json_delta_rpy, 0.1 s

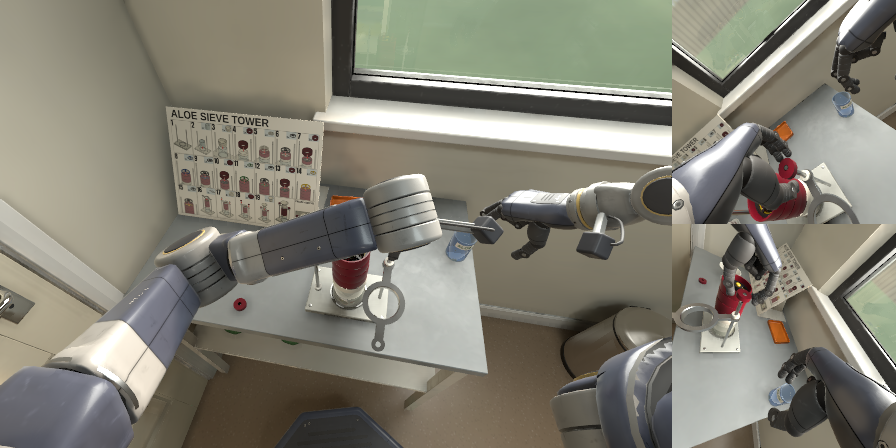R 391 -338 234, 0 0 -100, 82 58 0, 44, tips 15 17 124, 24 76 125, 6 76 125, -10 40 66, -22 39 60. L 402 -138 245, 0 0 -100, -96 28 0, 34, tips 15 -22 124, 24 -70 126, 6 -71 125, -10 -42 57, -22 -42 51. Base. Head -5 52. Camera 108 -9 684, 62 -5 -78, -9 -100 0

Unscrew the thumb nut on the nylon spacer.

{"left": {"position": {"x": 0.3, "y": -0.3, "z": -0.7}, "rotation": {"roll": 0.1, "pitch": 0.1, "yaw": -0.9}, "grip": 0.63, "ring": {"ring_x": 0.0, "ring_y": -0.6, "ring_z": 2.5}}}
